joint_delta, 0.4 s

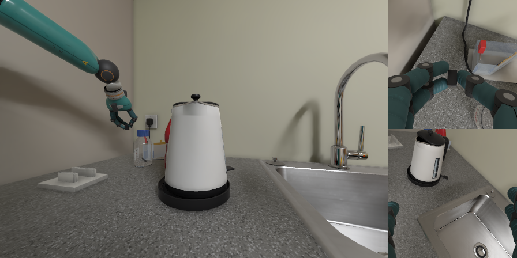R joints 61 61 -5 122 106 -70 65, 403 -91 295, 27 87 -42, 93 -12 36, 126, tips 0 -75 146, 12 74 147, -12 74 147. L joints 42 135 -53 106 -97 43 -26, 361 697 173, 43 55 -71, 77 -64 -4, 8, tips 0 13 146, 12 -12 147, -12 -12 147. Torso joints 478. Base. Head 46 0. Camera 171 64 153, 70 72 0, 72 -70 0

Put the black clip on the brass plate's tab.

R501500499500500500500500 L557445448403641404185492t500496499i500503499m500502499 B500500500
